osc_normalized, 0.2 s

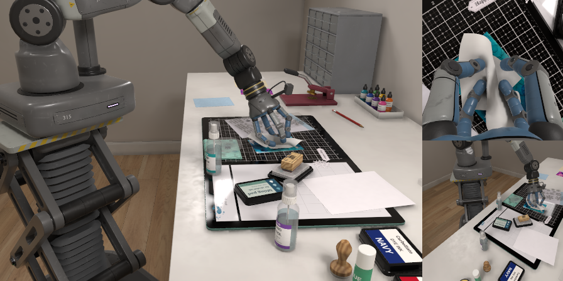R 389 420 27, 53 10 -84, -43 -82 -37, 30, tips 0 -22 123, 22 0 124, 0 21 123, -21 0 123. Camera 889 -380 408, -63 67 -38, 73 68 -1

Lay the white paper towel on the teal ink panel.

[0.011, 0.005, 0.003, 0.000, 0.000, 0.000, 0.37, 0.000, -0.015, 0.001, 0.017, 0.000, -0.005, 0.000, 0.021, -0.001, -0.025, 0.000, -0.002]
